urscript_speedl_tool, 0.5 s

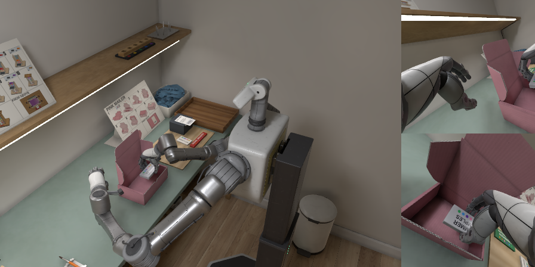R -240 1239 1425, 0 100 1, -91 -1 42, 51, tips 13 14 134, 25 81 136, 7 82 135, -11 82 131. L -426 1158 1251, -4 74 67, 44 61 -65, 56, tips 13 -15 134, 24 -87 136, 7 -87 135, -12 -88 131. Base. Camera 2171, 1 58 82, 100 -2 0

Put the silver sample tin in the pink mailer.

speedl(in_tool([0.043, 0.028, 0.146, 0.00, 0.00, 0.00]), a=5) # right
rq_move(166) # right
set_thumb([0.000, 0.000, 0.000]) # right
set_index([0.000, 0.000, 0.000]) # right
set_middle([0.000, 0.000, 0.000]) # right
set_ring([0.000, 0.000, 0.000]) # right
speedl(in_tool([0.000, 0.000, 0.000, 0.00, 0.00, 0.00]), a=5) # left
rq_move(117) # left
set_thumb([0.000, 0.000, 0.000]) # left
set_index([0.000, 0.000, 0.000]) # left
set_middle([0.000, 0.000, 0.000]) # left
set_ring([0.000, 0.000, 0.000]) # left
set_base([0.000, 0.000, 0.000])
